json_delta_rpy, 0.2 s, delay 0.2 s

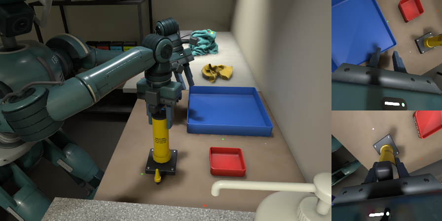R 509 -10 157, 0 -1 -100, 99 -12 0, 45. L 523 235 163, 41 -22 -88, -46 -89 0, 34. Base. Camera 717 -551 539, -29 81 -51, 95 32 -3

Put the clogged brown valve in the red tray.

{"right": {"position": {"x": 0.8, "y": 0.2, "z": 0.8}, "rotation": {"roll": -0.1, "pitch": 0.5, "yaw": 15.1}, "grip": 0.32}}
